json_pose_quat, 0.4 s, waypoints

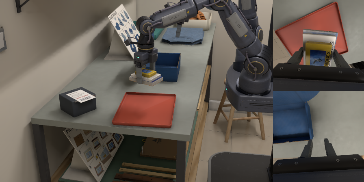R 451 -213 1010, 14 -1 -99, -1 -100 1, 33. L 533 375 973, 0 0 -100, -43 -90 0, 81. Base. Camera 284 1783 1540, 19 -90 -40, -98 -19 -2
{"right": {"position": [0.451, -0.213, 1.010], "rotation": [0.004, 0.998, -0.003, 0.068], "gripper": 0.033}, "left": {"position": [0.533, 0.375, 0.973], "rotation": [0.001, -0.975, 0.223, -0.001], "gripper": 0.081}, "base": [0.000, 0.000, 0.000]}

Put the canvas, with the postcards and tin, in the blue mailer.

{"left": {"position": [0.519, 0.308, 0.973], "rotation": [0.002, -0.904, 0.427, 0.000], "gripper": 0.078}}
